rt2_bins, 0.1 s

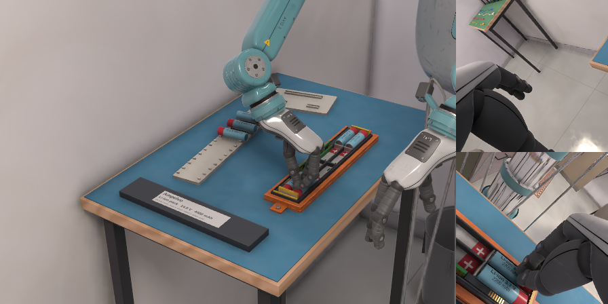R 223 -304 39, 0 0 -100, -30 96 0, 0, tips 14 40 124, 21 48 125, 4 47 124. L 282 -25 134, 0 0 -100, -100 0 0, 96, tips 15 12 123, 21 -106 124, 4 -106 125. Base. Camera 957 496 736, -50 -70 -51, -80 60 -3

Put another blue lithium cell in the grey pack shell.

0 128 126 134 128 128 133 254 128 122 129 129 134 129 128 133 129 128 128 128 128 128 128 0 128 128 128 128 128 128 128 128 128 128 128 128
